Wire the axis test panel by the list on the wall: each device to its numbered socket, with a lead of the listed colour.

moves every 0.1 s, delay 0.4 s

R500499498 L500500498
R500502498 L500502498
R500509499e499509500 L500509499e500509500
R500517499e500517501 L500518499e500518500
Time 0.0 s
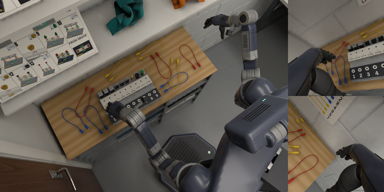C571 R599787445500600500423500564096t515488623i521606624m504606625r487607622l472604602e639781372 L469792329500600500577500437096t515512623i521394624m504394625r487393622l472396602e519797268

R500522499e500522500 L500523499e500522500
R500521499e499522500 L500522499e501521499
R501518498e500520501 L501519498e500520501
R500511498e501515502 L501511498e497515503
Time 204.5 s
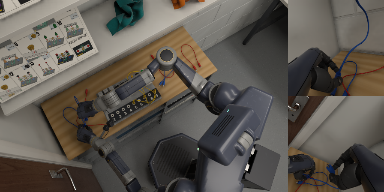C571 R425790322475597507408478468002t516534624i516557626m507545563r490543556l478542552e524737375 L412834317473579555590542484001t515464624i517441625m506455563r490458556l478458551e498807223

R502535503508486500500e498521495 L492479481492502516500
R502535504508486501500t501509497e499522495 L494474486492502517500
R503535505508487502500t501509498e500524495 L498471493493502517500
R503537505508487502500t501510497i501491497e501525494 L502470502495502517500
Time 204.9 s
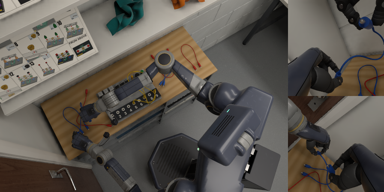C571 R425806324474596513416484448002t516534624i516557626m507545563r490543556l478542552e524745375 L406827306456577545577559475001t515464624i517441625m506455563r490458556l478458551e500807217

R503538504508486503500t501508498i501492498e501528492 L505469509495502518500
R503539504508486503500e503531491 L508470514495502518500
R502535504506488503500t501509497e503529490 L509474514497502516500
R502527503505491503500t500508498 L508481511499502512500
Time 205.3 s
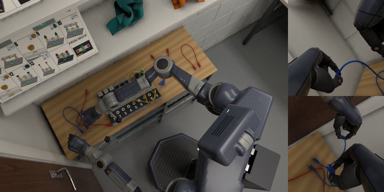C571 R425822326469593519429491430002t516534624i516558626m507545563r490543556l478542552e524754373 L403816301438569538559573465001t515464624i517441625m506455563r490458556l478458551e503808215

R502520503504494502500 L507485509499501509500
R502518502503494502500 L507485509499501508500
R502517501502494502500 L507486509499501508500
R502515501502496502500 L507487509499501508500
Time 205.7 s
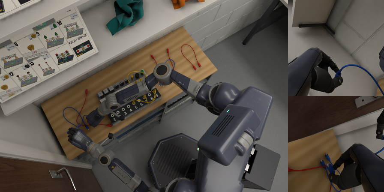C571 R425838328462590522443496418002t516534624i516558626m507545563r490543556l478542552e525766370 L405804306424554537539583459001t515464624i517441625m506455563r490458556l478458551e509812223

R502512501502497501500 L507488509500501507500
R502511500502498501500 L506487509500500507500
R502511499501498501500 L506487509500500507500
R501510499501497501500 L506486510500501508500
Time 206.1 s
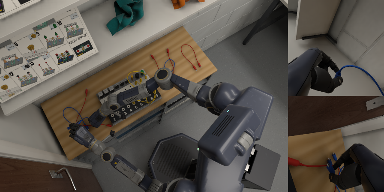C571 R426846329458588522451498413002t516534624i516558626m507545563r490543556l478542552e526774366 L407798311419545537528586457001t515464624i517441625m506455563r490458556l478458551e515814232

R501512500 L509482515500501508500
R502515500501499500500 L512476523500501508500
R502511500 L511480519500501506500
R502504499 L506491508
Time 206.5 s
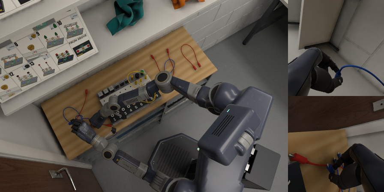C571 R426851329456587522454499411002t516534624i516558626m507545563r490543556l478542552e527778364 L409793315415537538518588456001t515464624i517441625m506455563r490458556l478458551e520815243

hold
R501499499 Lt504483494r500499500
hold
hold
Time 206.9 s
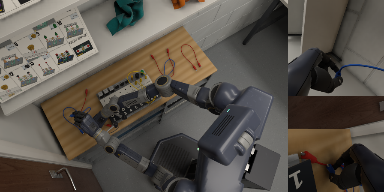C571 R426857329456587522455500411002t516534624i516558626m507545563r490543556l478542552e527781360 L413785323412529539509589455001t515464624i517441625m506455563r490458556l478458551e522814249

Rt500507498i501492497 L501499500
Rt500503499i500497499
Rt500499500i500501500
Rt500498500i500502500
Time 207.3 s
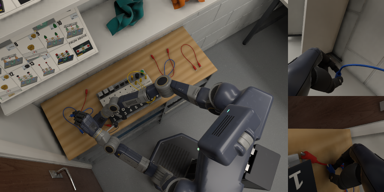C571 R426857329455587523455500411002t516534624i516558626m507545563r490543556l478542552e527782359 L413785323412528539509589456001t516464624i517441625m506455563r490457556l478458551e522814249

Rt500497500i500503500
Rt500496500i499504500
Rt500494500i499508500m500500502r500498502l500499501
Rt500497500i499506499m500500504r500499504l501498505
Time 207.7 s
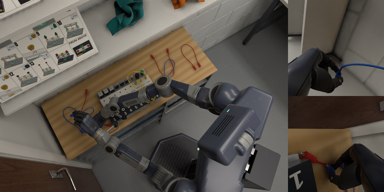C571 R426857329455587523455500411004t516533624i516559626m507545563r490543556l478542552e527782359 L413785323412528539509589456001t516464624i517441625m506455563r490457556l478458551e522814249

Rt500499500i500503499m500499504r500497505l501499503
Rm499499507r500499506l501498505
Rm499500504l501499504
R501493499500501500500m500501504r500501503l501499503 L499498492499498500500
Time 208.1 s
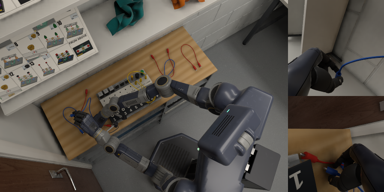C571 R426857329455587523455500411012t515528624i515565626m507545564r490542557l478541552e527782359 L413785323412528539509589456001t516464624i517441625m506455563r490457556l478458551e522814249

R501485499499502499500m500500502r500500502l500500502e497488508 L496497482497496499500
R501481500499503498500m500500502r500500502l500500501 L494495477495496498500
R501483500499505497500m500500502 L494494480495495498500
R501485499498506496500m500500502 L495496483495494498500
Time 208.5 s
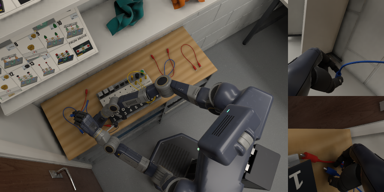C571 R426857329456587523455500411013t515528624i515566625m506544570r490540564l479539558e527782359 L413785322412529539509589455001t516464624i517441625m506455563r490457556l478458551e522814249

R500485499497507496500 L497496487494494498500
R501486500497508496500 L499496489494494498500
R501483501496510494500 L498493488492492497500e483495487
R500479501495512492500 L497487487490489496500e477492490
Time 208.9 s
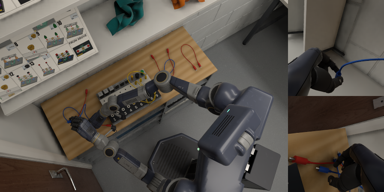C571 R426850329460588524450500413013t515528624i515566625m506544573r490540566l479539559e526776363 L410783314411533530515586451001t516464624i517441625m506455563r490457556l478458551e517814240

R500478502494514492500 L497481490488487495500
R501480506493515492500 L500476498488488495500
R502482510492515492500 L502473502489489495500
R502483511492515492500e498485503 L502473503492491496500
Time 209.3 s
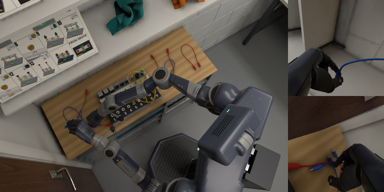C571 R426843329470593523439500421012t515528624i515566625m506544574r490540566l479539559e523770365 L408781308409539516524579444001t516464624i517441625m506455563r490457556l478458551e511813232

R502484512492515493500 L502476501495494498500
R503486512491515494500 L502481500
R504487512491515494500 L501488499
R503487513491515495500
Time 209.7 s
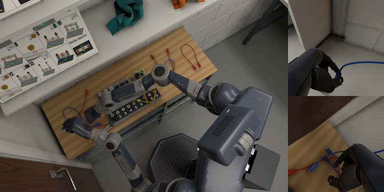C571 R426835332487598517423501436012t515528624i515566625m506544574r490540566l479539559e522763367 L408772306412546493540567437001t517464624i517441625m506455563r490457556l478458551e498808234

R503487514491515495500
R504488513490515496500
R504489514490515496500
R504489515490515497500
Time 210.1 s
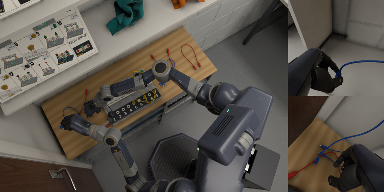C571 R427829337499600506411502455012t515528624i515566625m506544574r490540566l479539559e522758369 L408765306413547489543565437001t517464624i517441625m506455563r490457556l478458551e491803238

R504491516490515498500e508497510
R505495516489515498500e507500509
R504504510489515499500e507506506 L502499500
R502513503489515499500
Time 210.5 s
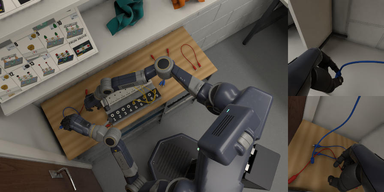C571 R429825343505599490403502477012t515528624i515566625m506544574r490540566l479539559e525756373 L408765306413547489543565437001t517464624i517441625m506455563r490457556l478458551e491803238

R501519498490515500500
R501521496490515501500 Lt502483494
R501521494489515501500
R501522494490515502500
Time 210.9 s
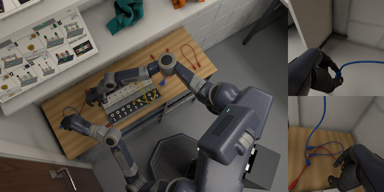C571 R430825347503596473400503499012t515528624i515566625m506544574r490540566l479539559e529756378 L408765306413547489543565437001t517464624i517441625m506455563r490457556l478458551e491803238

R500526493492512502500
R500528492494509502500i500499500e498518490
R500520493496505501500e497512491
R501508497
